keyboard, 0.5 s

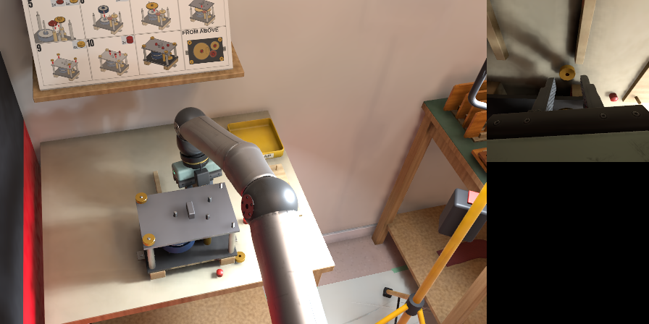R -42 1064 814, 12 96 -25, 91 0 41, 38. Base. Camera 1100, 5 74 67, 100 -6 0

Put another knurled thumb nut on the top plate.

> f19 w1
